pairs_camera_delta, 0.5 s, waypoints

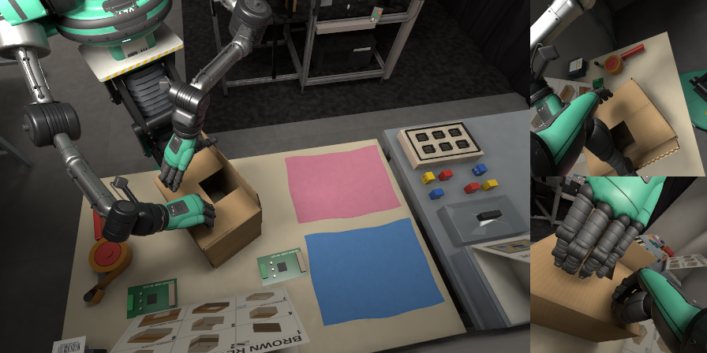R -171 104 756, 11 44 89, 84 -52 15, 2, tips 16 42 122, 21 59 125, 4 58 125, -12 59 122, -28 61 109. L -187 -37 774, 27 31 91, 74 -67 1, 96, tips 15 33 109, 21 -126 111, 4 -127 111, -13 -126 109, -29 -121 88. Base. Camera 1711, 0 -51 -86

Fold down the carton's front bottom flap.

R: position x=-1 y=+7 z=+10 rotation rx=+0.1 ry=-0.4 rz=+0.2 grip=+23 thumb thumb_x=-5 thumb_y=-23 thumb_z=+5 index index_x=+0 index_y=+0 index_z=+0 middle middle_x=+0 middle_y=+0 middle_z=+0 ring ring_x=+0 ring_y=-1 ring_z=+0 little little_x=+0 little_y=-1 little_z=+0 | L: position x=+11 y=-16 z=-15 rotation rx=-5.1 ry=-5.4 rz=+3.3 thumb thumb_x=+0 thumb_y=-11 thumb_z=+8 index index_x=+0 index_y=+9 index_z=+8 middle middle_x=+0 middle_y=+9 middle_z=+8 ring ring_x=+0 ring_y=+11 ring_z=+8 little little_x=+1 little_y=+8 little_z=+8 | base forward=+0 left=+0 turn_left=+0.0
